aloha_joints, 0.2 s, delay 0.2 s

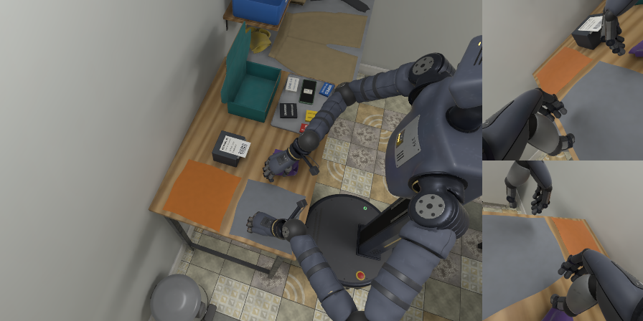R joints 37 19 -65 107 20 -75 38, 459 31 96, -2 -2 -100, 85 53 -3, 38, tips 15 21 124, 21 73 126, 4 73 126, -13 73 122, -27 76 109. L joints 45 64 -76 116 31 -47 51, 473 239 89, 0 0 -100, -95 30 0, 37, tips 15 -21 124, 21 -72 125, 4 -73 125, -12 -73 122, -28 -75 109. Torso joints 809. Base. Camera 462 558 1217, 12 -44 -89, -97 -24 -1
[0.780, 1.116, -1.326, 2.022, 0.548, -0.818, 0.893, 0.39, 0.015, -0.021, 0.124, 0.021, -0.072, 0.125, 0.004, -0.073, 0.125, -0.012, -0.073, 0.122, -0.028, -0.075, 0.109, 0.638, 0.333, -1.143, 1.859, 0.346, -1.309, 0.671, 0.39, 0.015, 0.021, 0.124, 0.021, 0.073, 0.126, 0.004, 0.073, 0.126, -0.013, 0.073, 0.122, -0.027, 0.076, 0.109, 0.809, 0.000, 0.000, 0.000]

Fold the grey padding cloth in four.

[0.754, 1.113, -1.327, 1.994, 0.521, -0.792, 0.908, 0.39, 0.015, -0.021, 0.124, 0.021, -0.073, 0.125, 0.004, -0.073, 0.125, -0.012, -0.073, 0.122, -0.028, -0.075, 0.109, 0.573, 0.244, -1.142, 1.814, 0.152, -1.392, 0.866, 0.39, 0.015, 0.021, 0.125, 0.021, 0.073, 0.126, 0.004, 0.073, 0.126, -0.013, 0.073, 0.122, -0.027, 0.076, 0.109, 0.809, 0.000, 0.000, 0.000]
